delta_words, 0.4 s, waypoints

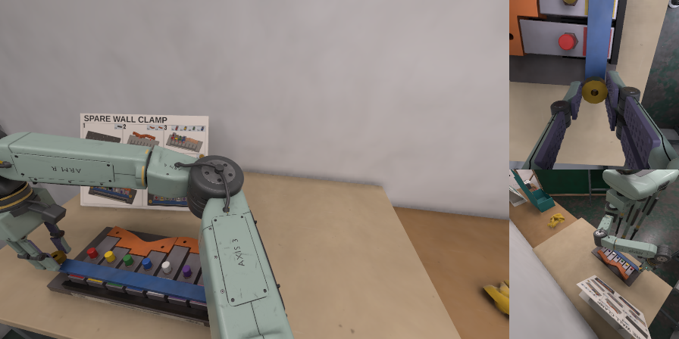R -423 392 281, -1 100 0, -12 0 -99, 28. Base. Camera 481, 0 54 84, 100 0 0

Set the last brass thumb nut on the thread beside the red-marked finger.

R down 9 close 28 B500500500
